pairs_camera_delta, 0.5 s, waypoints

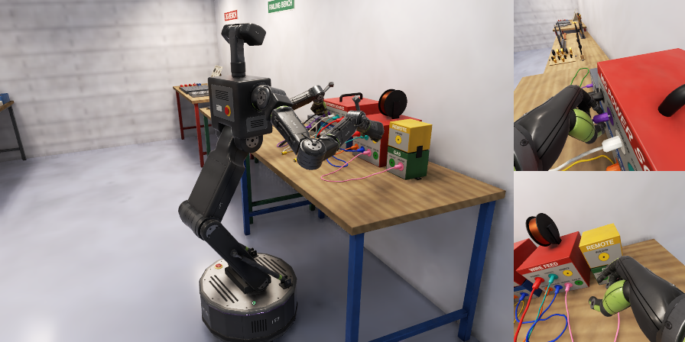R 498 -162 1655, 3 30 95, 100 -3 -2, 19, tips 15 23 124, 15 71 125, 6 43 74, -10 40 66, -21 39 60. L 412 -340 2241, 55 69 48, 37 32 -87, 7, tips 10 -33 122, 15 -64 126, 7 -46 62, -10 -43 56, -22 -42 51. Base. Camera 1457, -5 -94 -34

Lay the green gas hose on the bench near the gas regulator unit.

R: position x=-1 y=+0 z=+0 rotation rx=+0.0 ry=+0.0 rz=-0.1 grip=-1 thumb thumb_x=+0 thumb_y=+0 thumb_z=+0 index index_x=+0 index_y=+0 index_z=+0 middle middle_x=+0 middle_y=+0 middle_z=+0 ring ring_x=+0 ring_y=+0 ring_z=+0 little little_x=+0 little_y=+0 little_z=+0 | L: position x=-19 y=+8 z=-3 rotation rx=-0.4 ry=+0.6 rz=-0.1 grip=+6 thumb thumb_x=+5 thumb_y=+6 thumb_z=+2 index index_x=+0 index_y=-3 index_z=-1 middle middle_x=+0 middle_y=+3 middle_z=+7 ring ring_x=+0 ring_y=+2 ring_z=+5 little little_x=+0 little_y=+2 little_z=+7 | base forward=+0 left=+0 turn_left=+0.1
